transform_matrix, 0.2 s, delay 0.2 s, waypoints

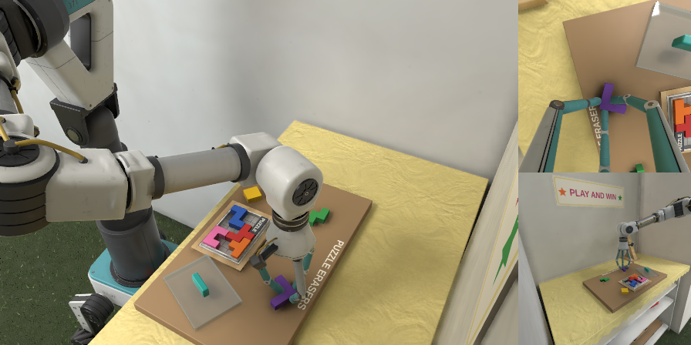R 600 -196 41, 0 0 -100, -66 75 0, 19, tips 0 -14 199, 15 9 199, -13 8 199. Camera 785 -675 800, -33 67 -66, 91 41 -4
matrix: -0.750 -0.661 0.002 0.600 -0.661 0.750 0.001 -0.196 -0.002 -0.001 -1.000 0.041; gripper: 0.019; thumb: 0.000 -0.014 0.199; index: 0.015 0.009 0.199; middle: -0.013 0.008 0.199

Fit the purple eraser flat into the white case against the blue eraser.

matrix: -0.742 -0.671 0.003 0.600 -0.671 0.742 0.000 -0.196 -0.003 -0.002 -1.000 0.061; gripper: 0.004; thumb: 0.000 -0.010 0.198; index: 0.008 0.005 0.197; middle: -0.009 0.005 0.198
